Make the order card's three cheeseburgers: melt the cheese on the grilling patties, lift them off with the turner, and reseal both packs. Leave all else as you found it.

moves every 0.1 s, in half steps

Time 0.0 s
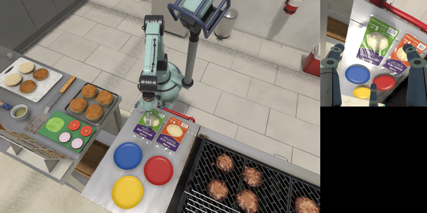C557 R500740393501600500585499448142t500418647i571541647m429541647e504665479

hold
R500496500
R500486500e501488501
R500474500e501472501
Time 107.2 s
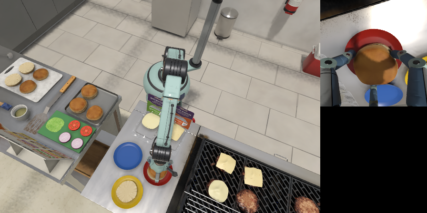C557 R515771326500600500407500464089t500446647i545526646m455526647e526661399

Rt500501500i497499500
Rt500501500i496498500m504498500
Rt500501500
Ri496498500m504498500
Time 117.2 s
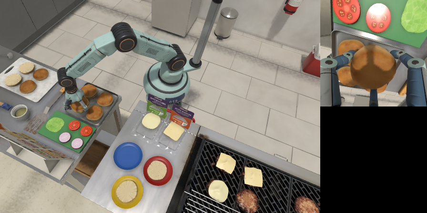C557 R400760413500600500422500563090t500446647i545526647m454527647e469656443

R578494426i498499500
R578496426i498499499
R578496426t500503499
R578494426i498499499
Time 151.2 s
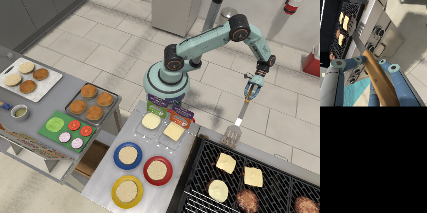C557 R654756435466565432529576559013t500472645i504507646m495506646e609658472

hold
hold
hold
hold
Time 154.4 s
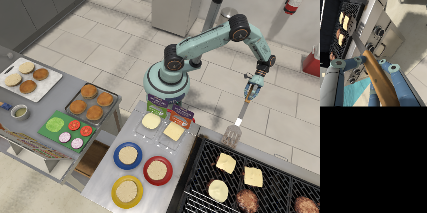C557 R654756435466565432529576559013t500472644i504507646m495506646e609658472

hold
hold
hold
hold
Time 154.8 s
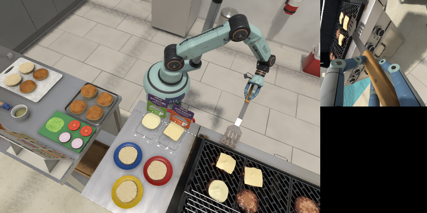C557 R654756435466565432529576559013t500472644i504507646m495506646e609658472

hold
hold
hold
hold
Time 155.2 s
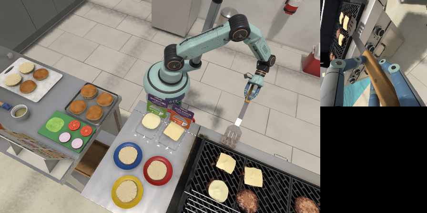C557 R654756435466565432529576559013t500472644i504507646m495506646e609658472

hold
hold
hold
hold
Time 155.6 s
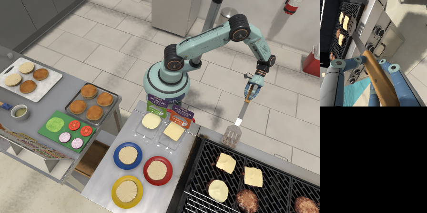C557 R654756435466565432529576559013t500472644i504507646m495506646e609658472

hold
hold
hold
hold
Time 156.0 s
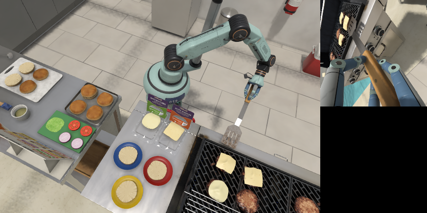C557 R654756435466565432529576559013t500472644i504507646m495506646e609658472

hold
hold
hold
hold
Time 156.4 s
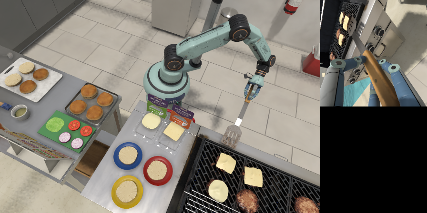C557 R654756435466565432529576559013t500472644i504507646m495506646e609658472

hold
hold
hold
hold
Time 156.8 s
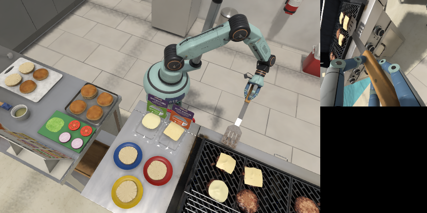C557 R654756435466565432529576559013t500472644i504507646m495506646e609658472

hold
hold
hold
hold
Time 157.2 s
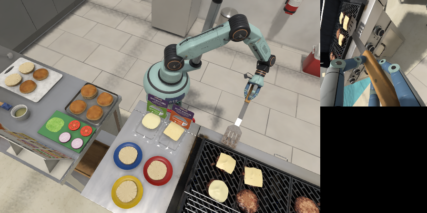C557 R654756435466565432529576559013t500472644i504507646m495506646e609658472

hold
hold
Rt500513497
hold
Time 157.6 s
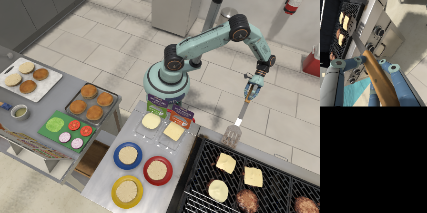C557 R654756435466565432529576559013t500472644i504507646m495506646e609658472

hold
Rm540478453
hold
hold
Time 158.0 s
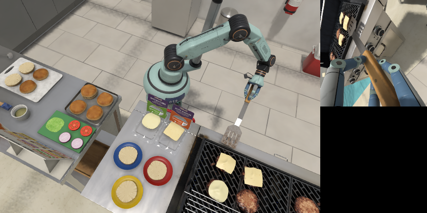C557 R654756435466565432529576559013t500472645i504507646m495506646e609658472

hold
hold
hold
hold
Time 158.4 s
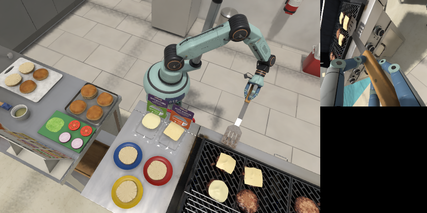C557 R654756435466565432529576559013t500472645i504507646m495506646e609658472

hold
hold
hold
hold
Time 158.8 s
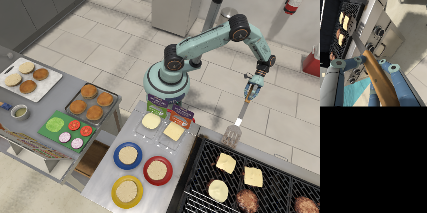C557 R654756435466565432529576559013t500472645i504507646m495506646e609658472

hold
hold
hold
hold
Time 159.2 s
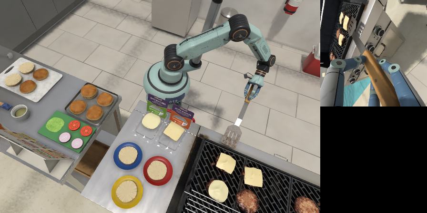C557 R654756435466565432529576559013t500472645i504507646m495506646e609658472

hold
hold
hold
hold
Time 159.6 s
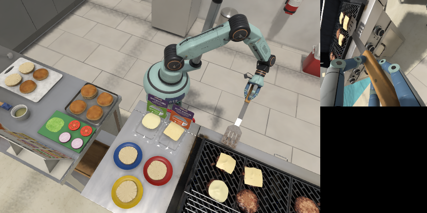C557 R654756435466565432529576559013t500472645i504507646m495506646e609658472

hold
hold
hold
hold
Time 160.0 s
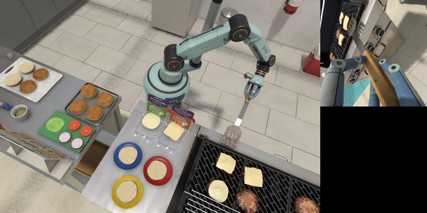C557 R654756435466565432529576559013t500472645i504507646m495506646e609658472

hold
hold
hold
Rm541478453
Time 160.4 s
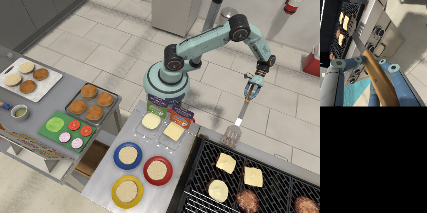C557 R654756435466565432529576559013t500472645i504507646m495506646e609658472

hold
hold
hold
hold
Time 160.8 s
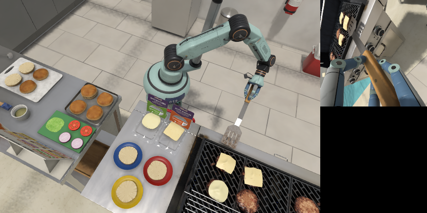C557 R654756435466565432529576559013t500472645i504507646m495506646e609658472

hold
hold
hold
hold
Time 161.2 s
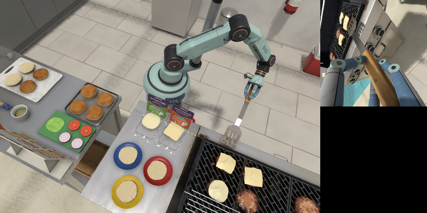C557 R654756435466565432529576559013t500472645i504507646m495506646e609658472

hold
hold
hold
hold
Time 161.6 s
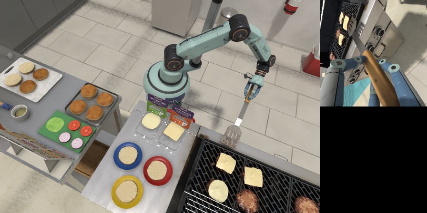C557 R654756435466565432529576559013t500472645i504507646m495506646e609658472

hold
hold
hold
hold
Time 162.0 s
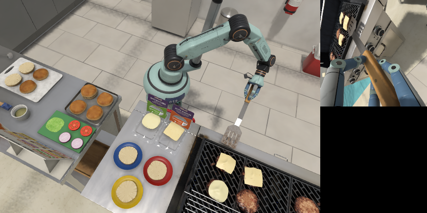C557 R654756435466565432529576559013t500472645i504507646m495506646e609658472

hold
hold
hold
hold
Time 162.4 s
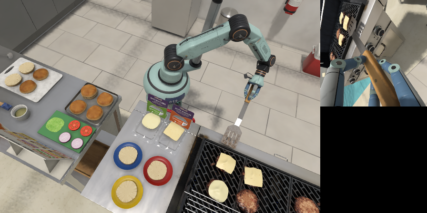C557 R654756435466565432529576559013t500472645i504507646m495506646e609658472

hold
hold
hold
hold
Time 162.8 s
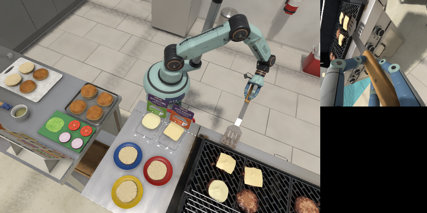C557 R654756435466565432529576559013t500472645i504507646m495506646e609658472

hold
hold
hold
Rm541478452
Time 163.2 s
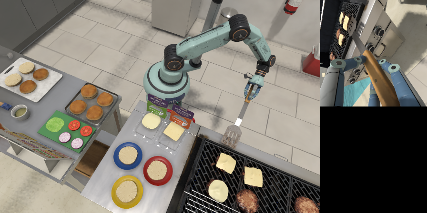C557 R654756435466565432529576559013t500472645i504507646m495506646e609658472

hold
hold
hold
hold
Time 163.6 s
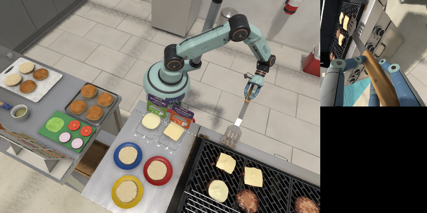C557 R654756435466565432529576559013t500472645i504507646m495506646e609658472

hold
hold
hold
hold
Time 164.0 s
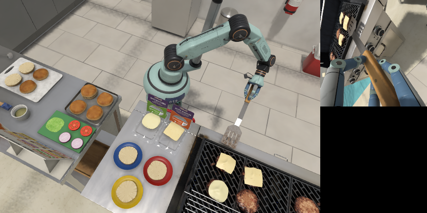C557 R654756435466565432529576559013t500472645i504507646m495506646e609658472

hold
hold
hold
hold
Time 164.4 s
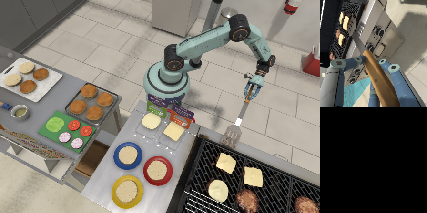C557 R654756435466565432529576559013t500472645i504507646m495506646e609658472

hold
hold
hold
hold
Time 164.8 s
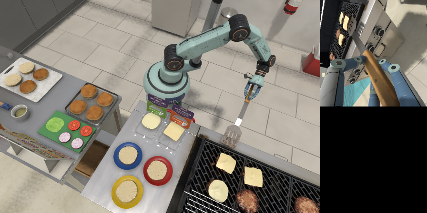C557 R654756435466565432529576559013t500472645i504507646m495506646e609658472

hold
hold
hold
hold
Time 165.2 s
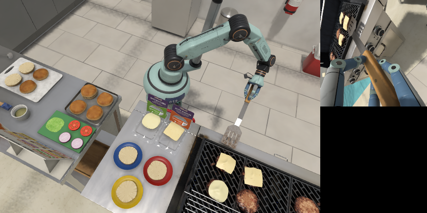C557 R654756435466565432529576559013t500472645i504507646m495506646e609658472

hold
hold
hold
hold
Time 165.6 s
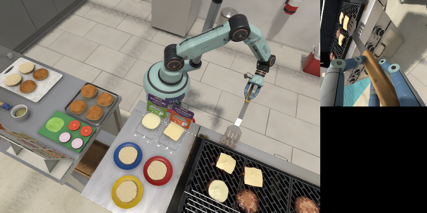C557 R654756435466565432529576559013t500472645i504507646m495506646e609658472

hold
hold
hold
hold
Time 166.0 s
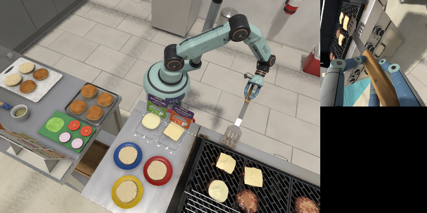C557 R654756435466565432529576559013t500472645i504507646m495506646e609658472

hold
hold
hold
hold
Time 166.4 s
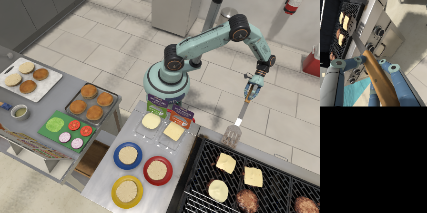C557 R654756435466565432529576559013t500472645i504507646m495506646e609658472

hold
hold
hold
hold
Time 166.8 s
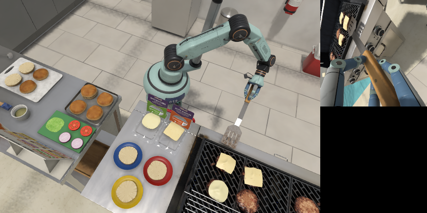C557 R654756435466565432529576559013t500472645i504507646m495506646e609658472

hold
hold
hold
hold
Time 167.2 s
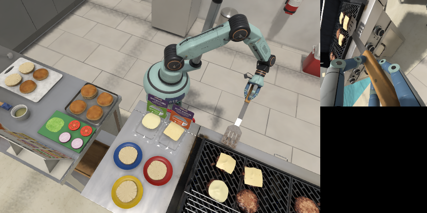C557 R654756435466565432529576559013t500472645i504507646m495506646e609658472

hold
hold
hold
hold
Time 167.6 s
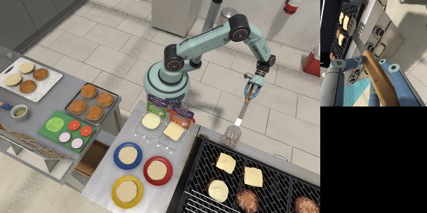C557 R654756435466565432529576559013t500472645i504507646m495506646e609658472

hold
hold
hold
hold
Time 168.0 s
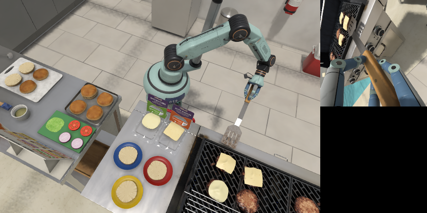C557 R654756435466565432529576559013t500472645i504507646m495506646e609658472

hold
hold
hold
hold
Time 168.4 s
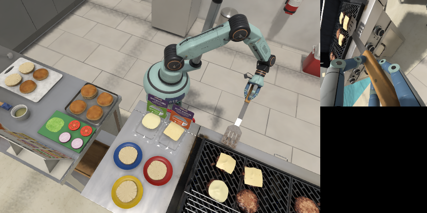C557 R654756435466565432529576559013t500472645i504507646m495506646e609658472

hold
hold
hold
hold
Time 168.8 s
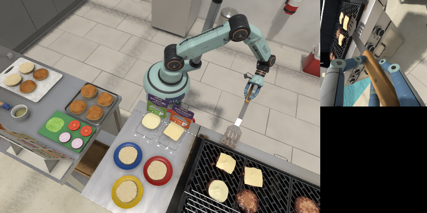C557 R654756435466565432529576559013t500472645i504507646m495506646e609658472

hold
hold
hold
hold
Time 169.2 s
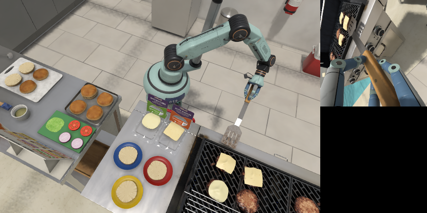C557 R654756435466565432529576559013t500472645i504507646m495506646e609658472

hold
hold
hold
hold
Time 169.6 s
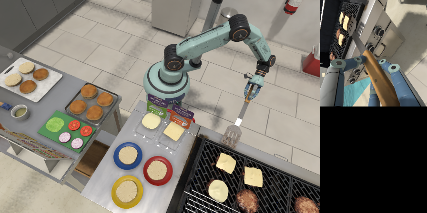C557 R654756435466565432529576559013t500472645i504507646m495506646e609658472

hold
hold
hold
hold
